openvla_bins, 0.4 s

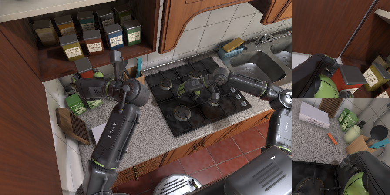R 233 -5 984, -8 52 85, -99 -17 1, 70, tips 15 4 125, 21 89 125, 4 89 125, -13 89 121, -28 92 108. L -203 -79 583, -38 -47 80, 91 -34 23, 37, tips 16 -18 124, 21 -71 125, 4 -70 125, -13 -70 121, -28 -69 109. Camera 1015, 2 -53 -85

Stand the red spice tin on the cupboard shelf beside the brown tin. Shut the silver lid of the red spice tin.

128 128 128 128 128 128 184 128 128 128 128 128 128 128 128 128 128 128 128 128 128 128 74 128 103 129 120 117 59 128 128 128 128 128 128 128 128 128 128 128 128 128 128 128
